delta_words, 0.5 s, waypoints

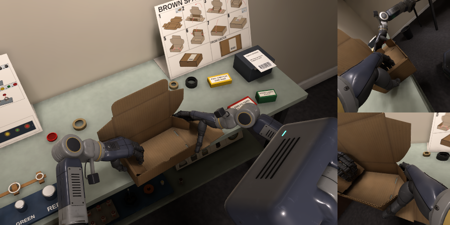R 31 931 691, -64 68 -37, -54 -5 84, 96, tips 13 -27 114, 21 124 111, 4 118 118, -12 117 116, -28 114 95. L -138 920 570, 22 97 10, -87 25 -42, 37, tips 15 -23 124, 21 -75 125, 4 -74 125, -12 -74 121, -27 -74 109. Base. Camera 1758, -2 76 65, 100 2 0

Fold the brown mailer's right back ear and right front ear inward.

R left 1 tipaway 0t502501500i500496502m500499500r500500500l500500500 L left 3 down 8 near 1 tipnear 3 tipleft 8 close 18t501486498i500507499m500504500r500501500l500502500 B500500500
